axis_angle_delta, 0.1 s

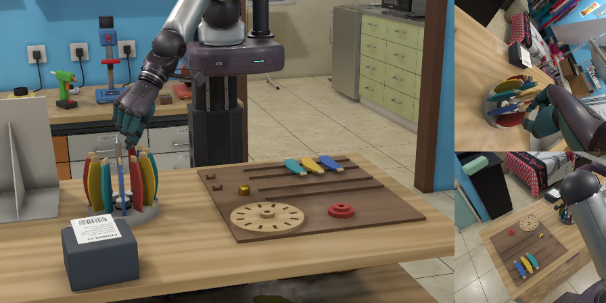R 572 -319 149, -12 -29 -95, 86 -51 5, 5, tips 15 32 124, 16 59 126, 7 44 65, -10 42 57, -22 41 52. Base. Camera 1966 -395 561, -93 20 -30, 21 98 -3

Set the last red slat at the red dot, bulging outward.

position: 0.1 0.0 0.0; gripper: 0.7; thumb: 0.0 -0.3 0.0; index: 0.0 0.3 0.0; middle: 0.0 0.0 0.1; ring: 0.0 -0.1 0.0; little: 0.0 0.0 0.0
